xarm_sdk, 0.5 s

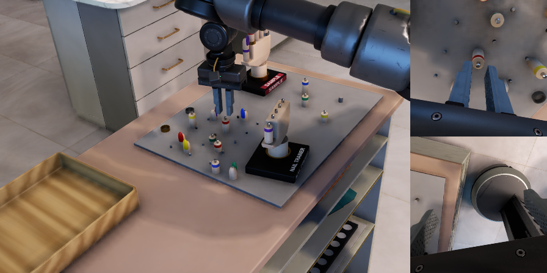R 400 -221 260, 0 0 -100, -68 -73 0, 110. L 581 316 77, 0 0 -100, 82 57 0, 18. Camera -331 851 708, 74 -38 -56, -51 -86 -8
right.set_servo_cartesian([399.7, -220.6, 260.5, -180.0, 0.0, -42.8])
right.set_gripper_position(850)
left.set_servo_cartesian([580.9, 316.3, 77.5, 179.9, -0.1, 124.4])
left.set_gripper_position(138)

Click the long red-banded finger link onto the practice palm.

right.set_servo_cartesian([399.7, -220.6, 260.4, -180.0, 0.0, -42.8])
left.set_servo_cartesian([581.4, 316.2, 60.5, 179.9, -0.1, 124.4])
